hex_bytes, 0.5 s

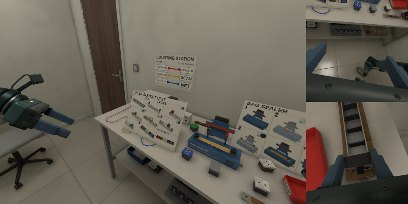R 611 484 142, 56 68 -47, -64 0 -77, 48. L -263 222 311, 72 66 22, 48 -24 -84, 110. Base. Camera 564, 0 41 91, 100 0 0

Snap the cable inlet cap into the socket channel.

6F77FD8EF80C7F380E9DE800800800800800800000800800800
